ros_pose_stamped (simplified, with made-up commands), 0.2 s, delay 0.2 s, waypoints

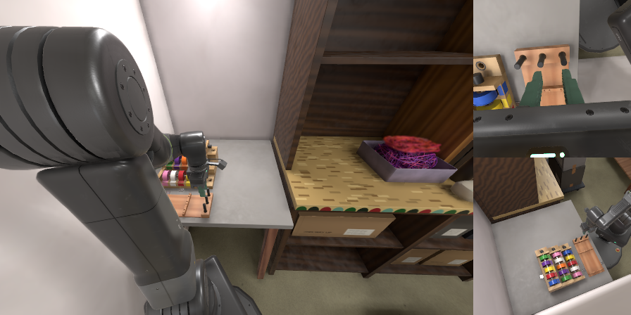R 331 -179 129, 0 0 -100, -81 58 0, 28. Base. Camera -98 -49 618, 66 -45 -60, -56 -83 0
pose: {position: {x: 0.3306, y: -0.1792, z: 0.1288}, orientation: {x: 0.456, y: -0.890, z: 0.002, w: 0.000}}
gripper: {position: 0.0277}
base: {forward: 0.0000, left: 0.0000, turn_left: 0.000}

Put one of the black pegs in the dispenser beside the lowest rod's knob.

pose: {position: {x: 0.3101, y: -0.1673, z: 0.1035}, orientation: {x: 0.456, y: -0.890, z: -0.002, w: -0.001}}
base: {forward: 0.0009, left: 0.0002, turn_left: 0.000}
